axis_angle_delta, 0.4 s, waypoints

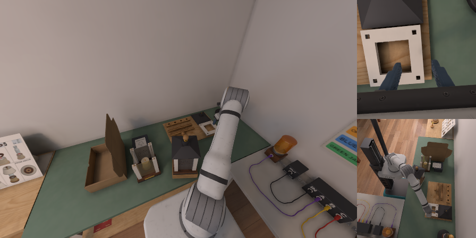R 556 -481 89, 26 0 -97, -1 -100 0, 56. Base. Camera 1 117 799, 68 -29 -67, -39 -92 0

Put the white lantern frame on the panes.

position: 1.7 0.0 -5.8; rotation: -0.42 -0.90 -0.06 0.4
base: 0.0 0.0 0.0
